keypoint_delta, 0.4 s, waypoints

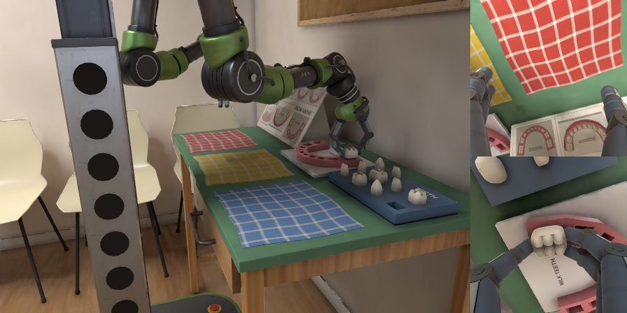R 315 305 1000, 0 100 0, -100 0 -6, 33, tips 0 -25 144, 12 26 146, -12 23 146. L -37 207 1358, 0 100 0, 15 0 99, 126, tips 0 75 145, 12 -74 147, -12 -74 147. Base. Camera 1147, -1 30 95, 100 4 0

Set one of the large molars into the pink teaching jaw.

R500480500485500498515501500t500521493i500481494m500483495 L500500500500500500500500500 B500500500
